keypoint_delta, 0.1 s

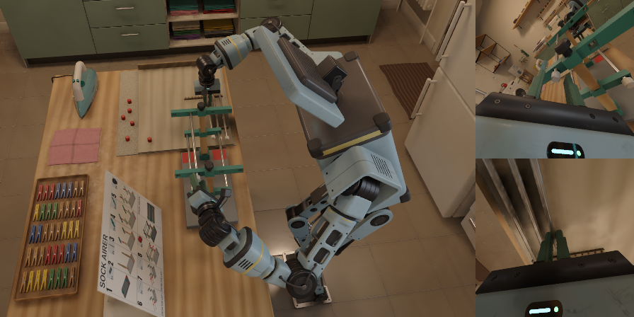R -112 1347 1490, 0 100 0, -99 0 -15, 9. L -107 1111 865, -30 12 95, 57 82 8, 38. Base. Camera 1384, 1 76 65, 100 -2 0

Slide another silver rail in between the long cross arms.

R502450498488500498505499501 L519489457500500500500500500 B500500500
